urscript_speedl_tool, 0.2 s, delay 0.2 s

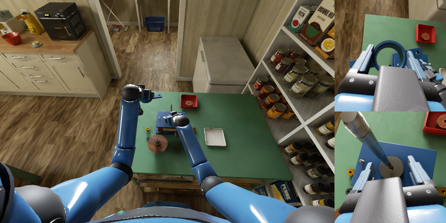R 25 756 541, -22 72 66, 95 0 32, 78. L -121 562 561, 11 71 70, 99 0 -16, 74. Base. Camera 864, 0 79 61, 100 0 0

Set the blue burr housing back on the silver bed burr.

speedl(in_tool([-0.011, 0.042, -0.167, 0.04, -0.21, -0.27]), a=5) # right
rq_move(131) # right
speedl(in_tool([0.000, 0.000, 0.000, 0.00, 0.00, 0.00]), a=5) # left
rq_move(93) # left
set_base([0.000, 0.000, 0.00])
